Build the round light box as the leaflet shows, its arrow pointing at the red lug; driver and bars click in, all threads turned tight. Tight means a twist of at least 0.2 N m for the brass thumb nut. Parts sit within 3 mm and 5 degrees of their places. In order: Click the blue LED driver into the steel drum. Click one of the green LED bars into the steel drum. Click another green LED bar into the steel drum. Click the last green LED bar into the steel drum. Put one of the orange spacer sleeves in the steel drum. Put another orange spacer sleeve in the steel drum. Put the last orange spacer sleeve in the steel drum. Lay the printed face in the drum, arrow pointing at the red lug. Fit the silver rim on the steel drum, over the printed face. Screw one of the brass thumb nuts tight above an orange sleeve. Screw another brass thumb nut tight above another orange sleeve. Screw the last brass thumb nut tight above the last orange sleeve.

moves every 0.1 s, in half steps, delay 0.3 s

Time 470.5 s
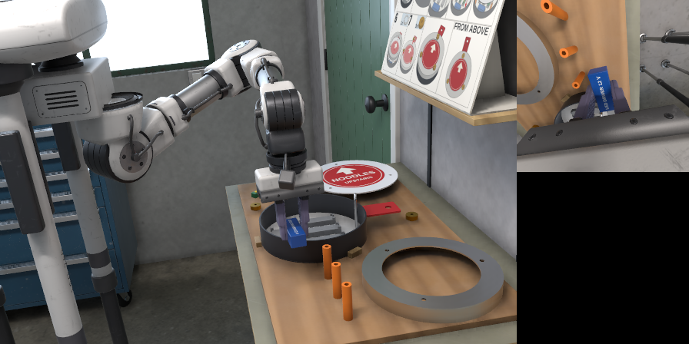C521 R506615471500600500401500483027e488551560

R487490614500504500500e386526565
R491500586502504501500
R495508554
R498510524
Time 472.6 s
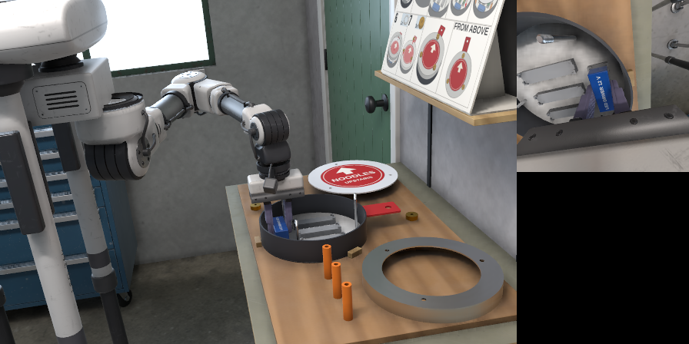C521 R500635510500600500401500489027e452570587

R500530500
R500532500
R500528500
R500512500
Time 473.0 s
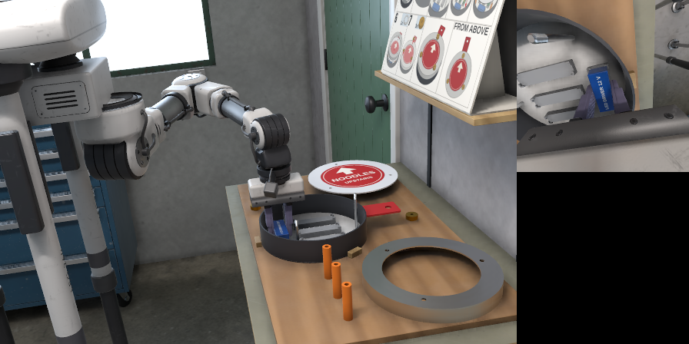C521 R500637510500600500401500489027e453571587

R500496500
R500492500
hold
R500492500
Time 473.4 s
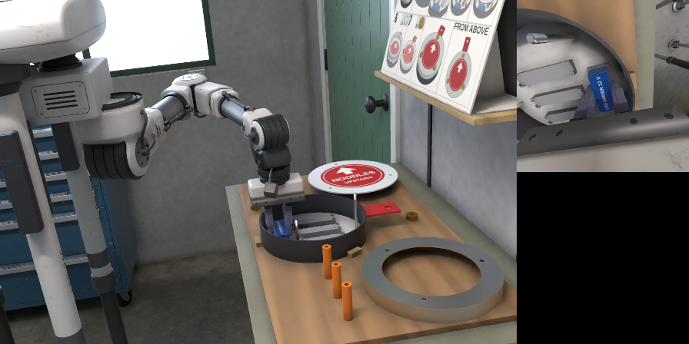C521 R500637510500600500401500489027e453571587

hold
hold
R500498500
R500500500501500498510
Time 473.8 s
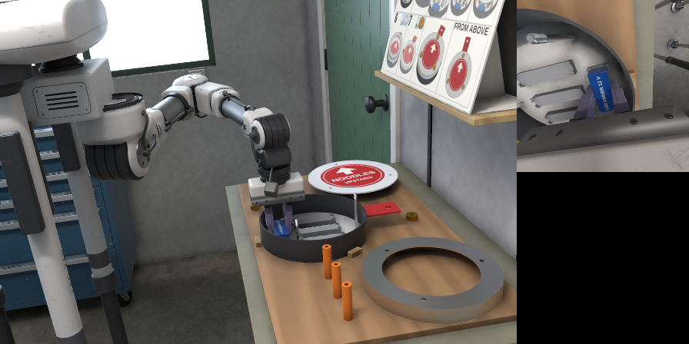C521 R500636510499600500401499489027e453571587

hold
R500498500500500500500
hold
hold
hold
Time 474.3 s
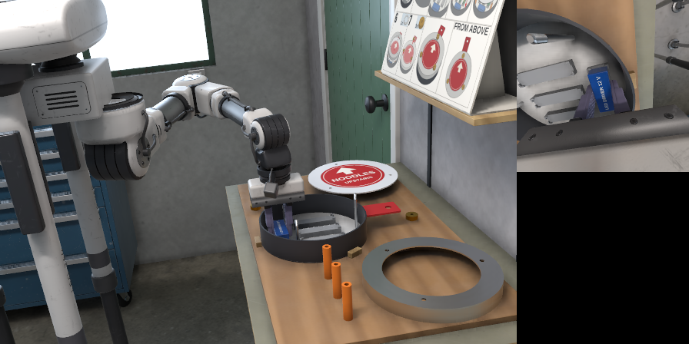C521 R500637510500600500401500489027e453571587

R500496500
R499474502
R499448506500502500493e488470500
R497422521500508500500e468458505
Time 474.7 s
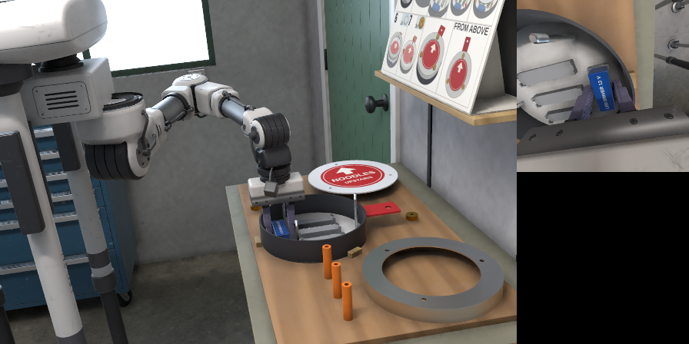C521 R500636510500600500401500489037e453571587

R497408542500516500500
R493422571500528500500
R491446595500538500500
R488472612501542503500e401528518
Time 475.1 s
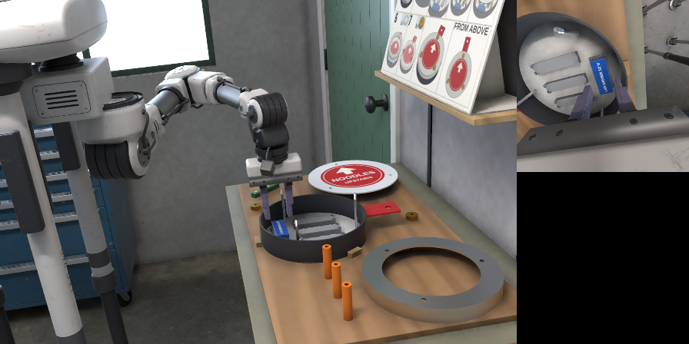C521 R500624513500600501400500493037e449566587

R488490617501544503500e407530510
R487500619502546501500e408510502
R487502619502548501500e412500497
R489500619502548501500e427510496
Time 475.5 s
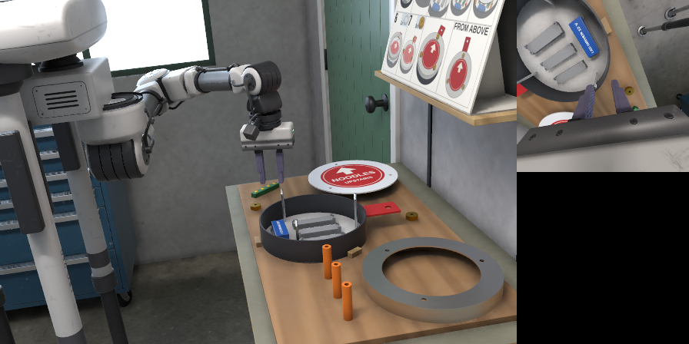C521 R498613533500600500402500520030e431567591

R490504618500546500500e439514494
R488518612502544501500e448498492
R487534602502542501500e456500492
R491554578503532499500e471518495
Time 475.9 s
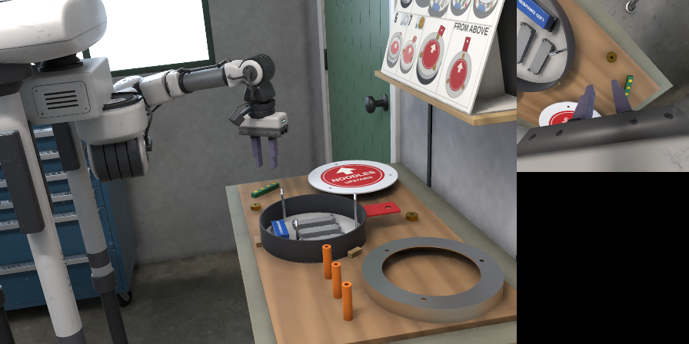C521 R495613559500600500415500552030e413570590

R495568550501520498500
R501568523500510500500
R500556509502504501500
R500532500
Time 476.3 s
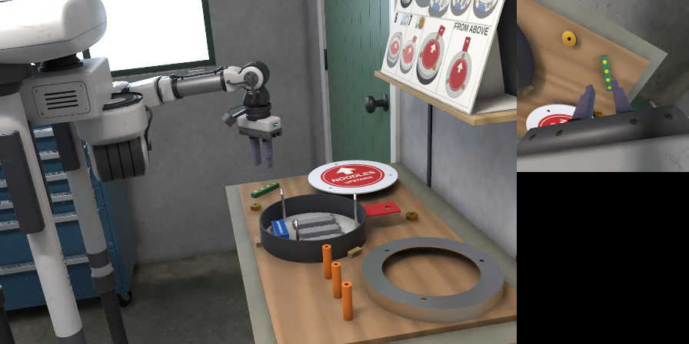C521 R493622578500600500431500573030e404572589

hold
R500500500
hold
R500502500
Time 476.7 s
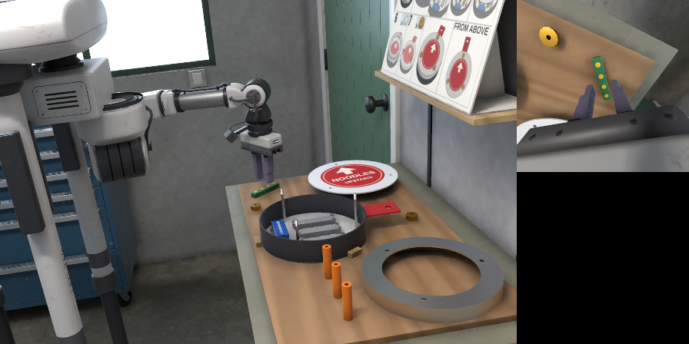C521 R493632580500600500433499575030e403578589

R499514497
R499528497
R499534497498498499500e494512499
R500530500
R500518500500500500500
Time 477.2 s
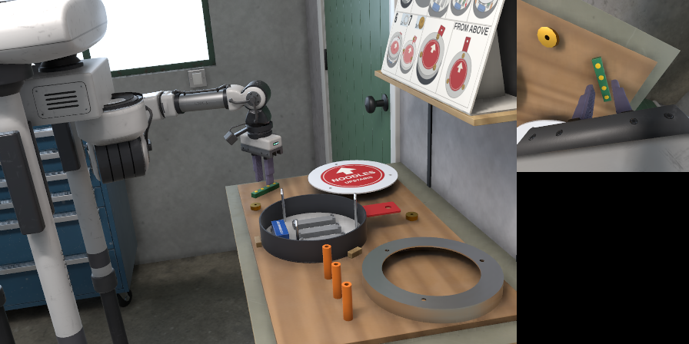C521 R493634580500600500433499575030e403579589

R500508500
hold
R500500500500500500470
hold
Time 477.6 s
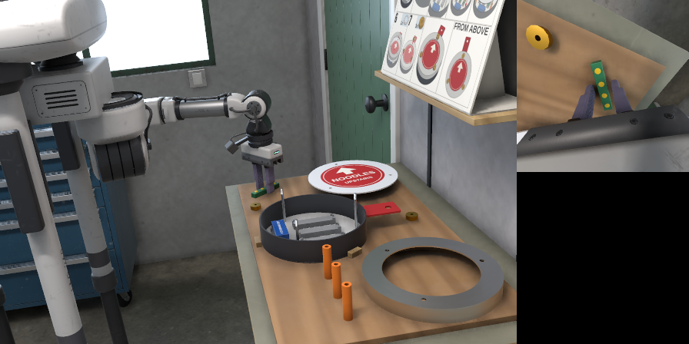C521 R493639580500600500433500574030e403581589

hold
hold
hold
hold
hold
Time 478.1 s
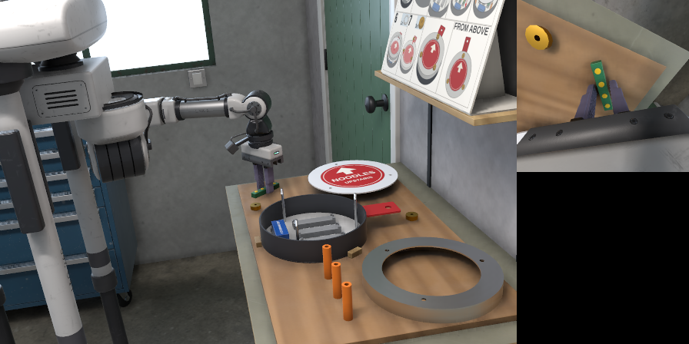C521 R493639580500600500433500574017e403581589

hold
R500470500
R502438496
R507408483500504500500
R517396466500512500500e523444504
R530408437500520500500e547446506
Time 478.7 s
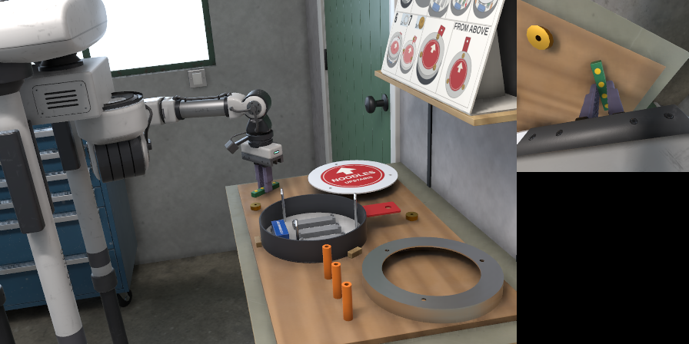C521 R493637580500600500433500574015e403581589

R542432411500528500500e567458507
R551462396499534502500e585474508
R555486389499536502500e595486507
R557498385498536499500e606492499
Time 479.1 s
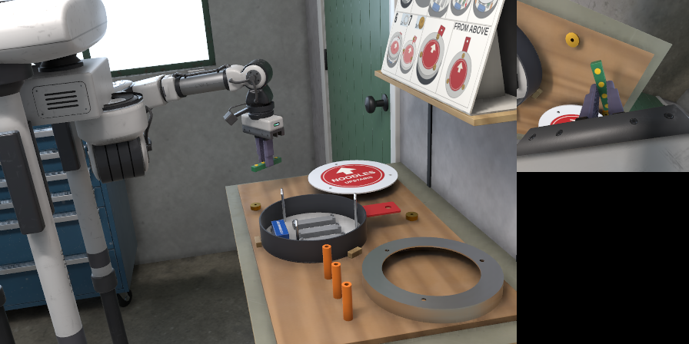C521 R497617572500600500439500579015e408570590

R557502385498536499500e610490492
R553514388498536499500e612494484
R549528395500534500500
R537552420500526500500
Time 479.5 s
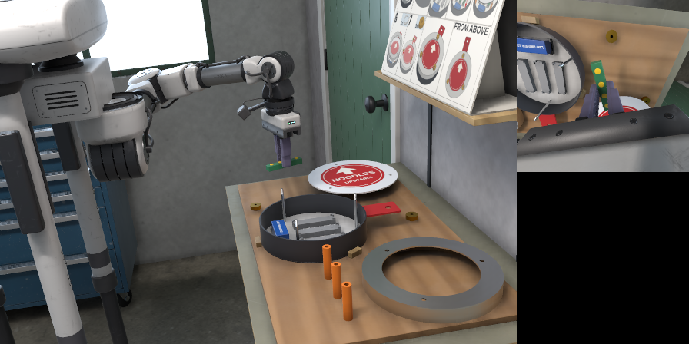C521 R508612549500600500461499592015e428566591

R526570448498516499500
R512572475499508497500e522536498
R503562490499504497500e507528499
R501536498e500512500
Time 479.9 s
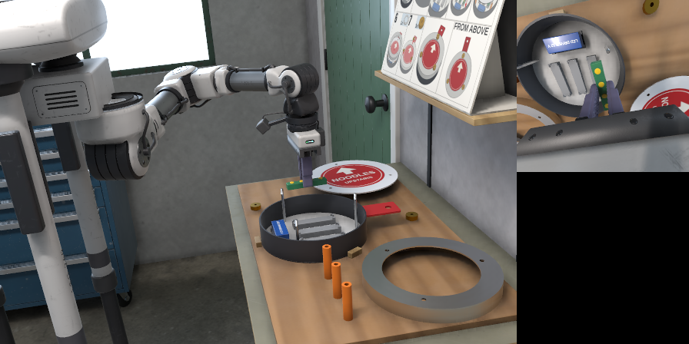C521 R518618527499600501484499599015e450567587

Re500508500
hold
hold
R499512502
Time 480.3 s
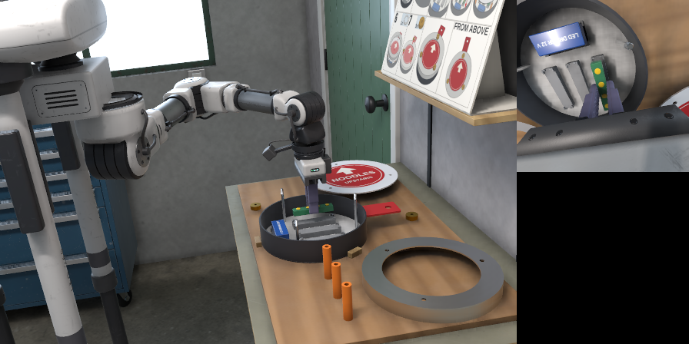C521 R519631524500600500489500599015e454573587

R499520502
R497522501
R498518499
R500518500
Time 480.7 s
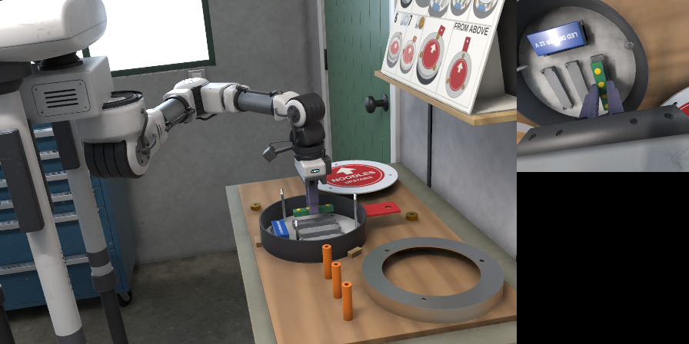C521 R519632524500600500488500599015e453574587

R500520500
R500526500
R500534500
hold
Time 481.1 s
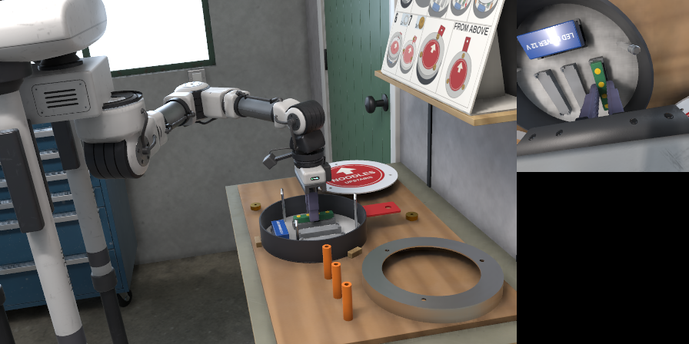C521 R519635524501600500488500599015e453576587

R500530500
R500514500
R500498500e501488498
R498494499e501486498
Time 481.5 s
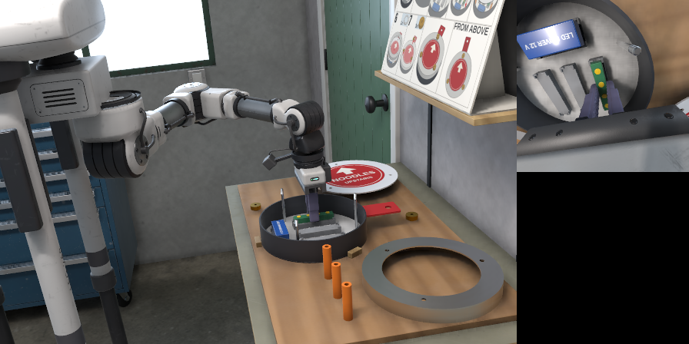C521 R519635524501600500488500599015e453577587

Re504494497
hold
R500494500499502502500
hold
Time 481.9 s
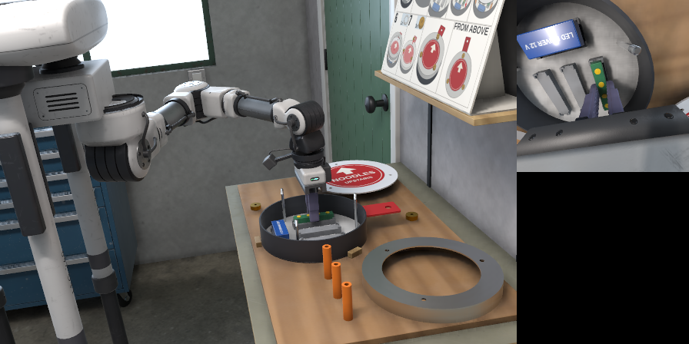C521 R519635524501600500488500599015e453575587

hold
R498498499
R498500499499500502510
R498500499
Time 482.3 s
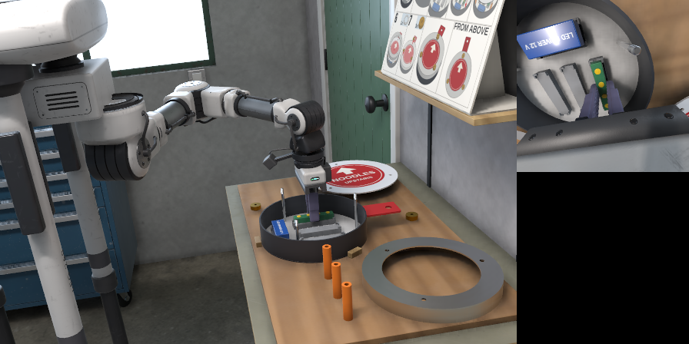C521 R519635524501600500489500599015e453575587

hold
hold
hold
hold
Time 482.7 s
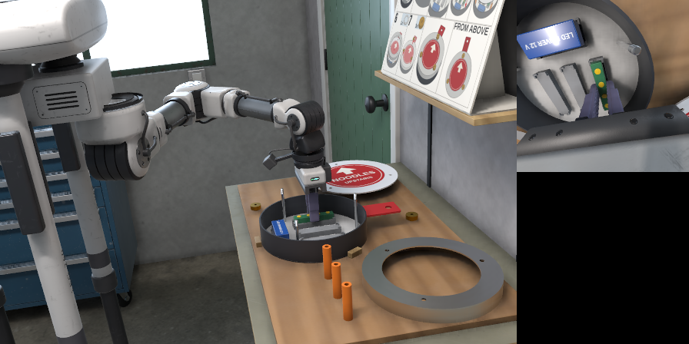C521 R519635524501600500489500599015e453576587

R501496503
R501474503
R506452510500494500540
R520448538500474500540
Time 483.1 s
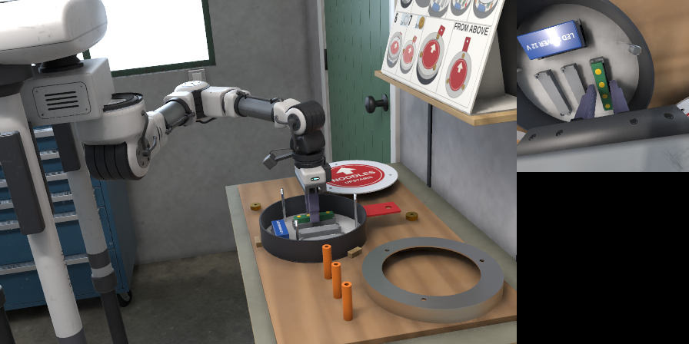C521 R519635524500600500489500599025e453576587

R538456571500454500540e485474503
R549474593500440500540e485480503
R554492601500432500540e493488501
R555502603500430500540e504496497
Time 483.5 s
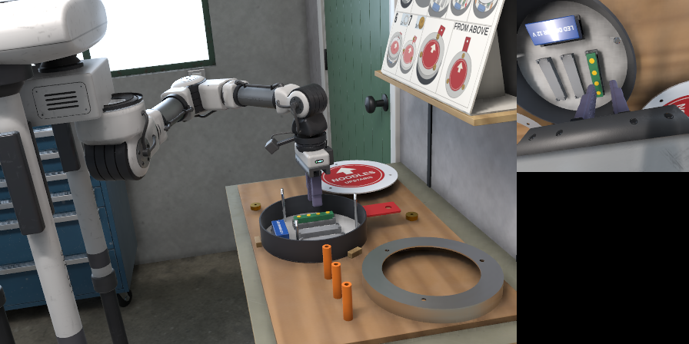C521 R522626530500600500476500597025e452572587

R557502604502432501537e511500497
R557500604502432501500e516500495
R556500602500432500500e523494492
R556502602501432498500
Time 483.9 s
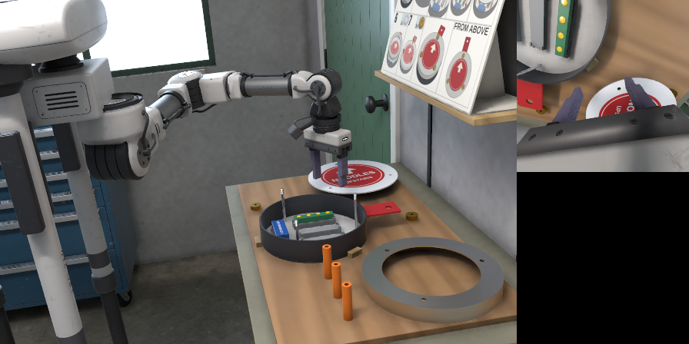C521 R534624551500600500433500574081e450569587

R552502595503436499500
R541508575501450498500
R527514549502468496500
R514512524502484496500
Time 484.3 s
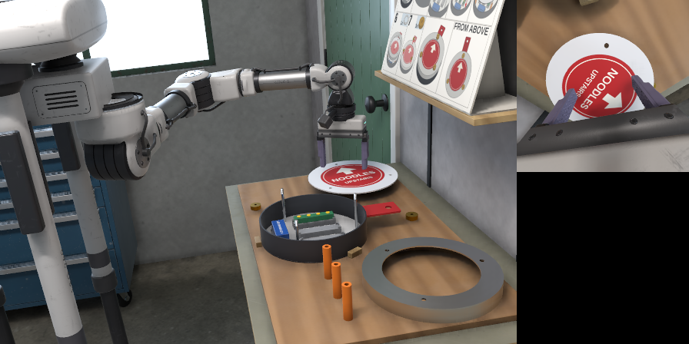C521 R546624573499600499406500533096e455569586

hold
hold
hold
hold
